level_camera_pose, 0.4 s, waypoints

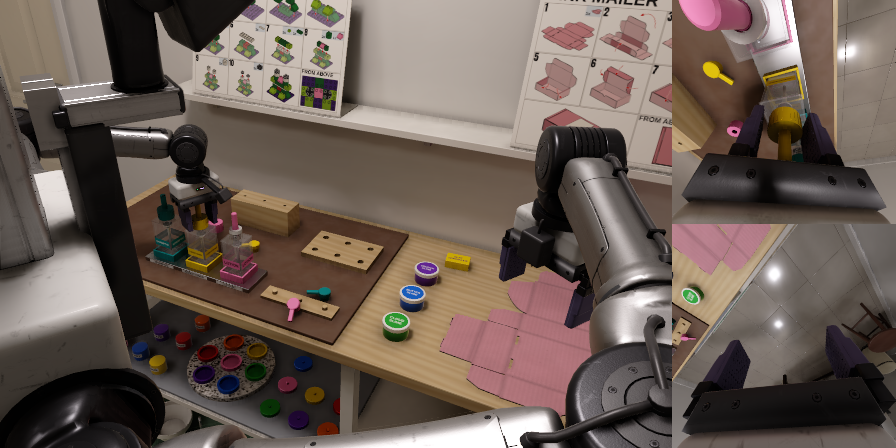R 261 401 527, 0 100 0, 50 0 -87, 94. L -295 590 1022, 0 100 0, -79 0 -62, 47. Base. Camera 728, 0 51 86, 100 -1 0
R565600382500600500550500413094 L426647505500600500421500438047 B500500500

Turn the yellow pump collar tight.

L426647505500600500426500433039
